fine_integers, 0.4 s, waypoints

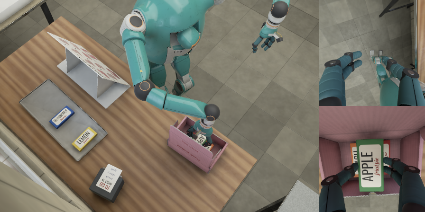R 591 -196 94, 8 -23 -97, -92 -39 2, 55, tips 0 -39 145, 12 33 146, -12 33 146. L 371 298 247, 7 -17 -98, -1 -99 17, 46, tips 0 32 146, 12 -31 146, -12 -31 146. Base. Camera 952 -596 1479, -40 22 -89, 49 87 -1
59070,-19582,9400,24837,-16347,2944,5465,0,-3907,14508,1152,3281,14623,-1151,3255,14599,37118,29773,24728,29702,-117,1103,4599,0,3222,14551,1151,-3097,14633,-1152,-3079,14639,0,0,0

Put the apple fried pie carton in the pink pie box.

59214,-20005,4239,24870,-16373,3025,4009,0,-2131,14187,1152,2137,14397,-1152,2145,14382,37137,29818,24710,29696,-115,1102,4643,0,3251,14569,1151,-3143,14640,-1152,-3115,14645,11,19,-1
